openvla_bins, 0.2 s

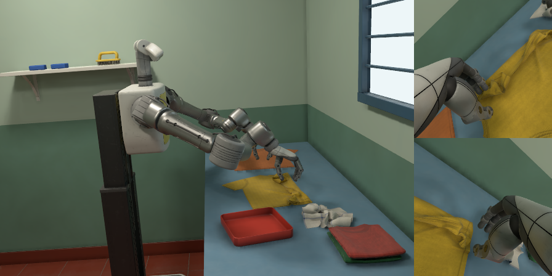R 342 165 1714, 7 97 22, 99 -5 -10, 34, tips 15 26 133, 25 76 135, 6 78 135, -11 79 131. L 276 94 2015, 8 97 22, -98 3 20, 35, tips 14 -26 134, 25 -77 136, 7 -77 136, -12 -78 132. Base. Camera 1482, -7 -97 -22

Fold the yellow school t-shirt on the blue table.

133 128 131 126 104 122 90 128 128 128 128 128 128 128 128 128 128 128 128 136 127 131 129 148 130 92 128 128 128 128 128 128 128 128 128 128 128 128 128 128 128
